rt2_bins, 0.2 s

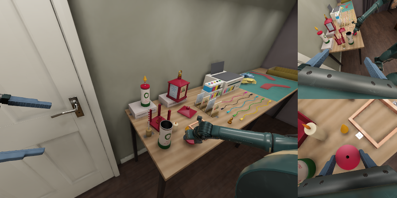R 442 -433 39, 43 -17 -88, -36 -93 1, 71. L 384 150 413, 24 -81 -54, -91 1 -42, 110. Base. Camera 113 -31 615, 79 -29 -54, -35 -94 0

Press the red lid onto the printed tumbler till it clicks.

0 129 128 162 128 128 135 102 128 128 128 128 128 128 0 128 128 128
